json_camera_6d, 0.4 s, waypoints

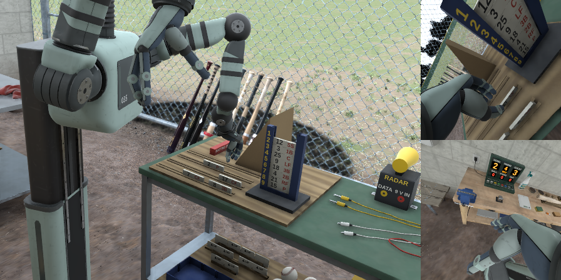R -52 -81 642, 39 91 17, -86 42 -30, 81, tips 13 -10 103, 18 89 104, 3 90 105, -11 90 102. L 76 64 1547, -18 91 38, -63 18 -75, 25, tips 13 -20 104, 18 -58 105, 3 -58 105, -10 -58 102. Base. Camera 766, 7 -93 -37
{"right": {"position": [-0.052, -0.081, 0.642], "rotation": [0.341, 0.029, -0.939, -0.857, 0.420, -0.299], "gripper": 0.081, "thumb": [0.013, -0.010, 0.103], "index": [0.018, 0.089, 0.104], "middle": [0.003, 0.090, 0.105], "ring": [-0.011, 0.090, 0.102]}, "left": {"position": [0.076, 0.064, 1.547], "rotation": [0.751, 0.378, -0.542, -0.634, 0.184, -0.751], "gripper": 0.025, "thumb": [0.013, -0.020, 0.104], "index": [0.018, -0.058, 0.105], "middle": [0.003, -0.058, 0.105], "ring": [-0.010, -0.058, 0.102]}, "base": [0.000, 0.000, 0.000]}

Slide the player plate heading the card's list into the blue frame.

{"right": {"position": [-0.052, -0.081, 0.643], "rotation": [0.341, 0.027, -0.940, -0.857, 0.421, -0.299], "gripper": 0.081, "thumb": [0.013, -0.010, 0.103], "index": [0.018, 0.089, 0.104], "middle": [0.003, 0.090, 0.105], "ring": [-0.011, 0.090, 0.102]}, "left": {"position": [-0.058, 0.103, 1.639], "rotation": [0.798, 0.270, -0.539, -0.599, 0.256, -0.758], "gripper": 0.025, "thumb": [0.013, -0.020, 0.104], "index": [0.018, -0.058, 0.105], "middle": [0.004, -0.058, 0.105], "ring": [-0.010, -0.058, 0.102]}, "base": [0.000, 0.000, 0.000]}
